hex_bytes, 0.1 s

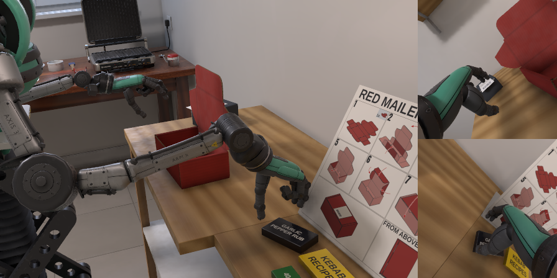R 109 495 860, 1 100 1, 88 -1 48, 75, tips 15 2 124, 24 92 125, 6 92 126, -10 41 66, -21 39 60. L -201 420 1396, 56 82 10, -81 57 -15, 73, tips 15 -3 125, 24 -91 126, 6 -91 125, -10 -40 67, -21 -39 59. Base. Camera 543, -3 36 93, 100 8 0

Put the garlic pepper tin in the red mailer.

7C27EF7FF7FF8027BC3868008008008008008008008008008008008008008008008008008008008008003E7800800800800800800800800800800800800800800800800800800
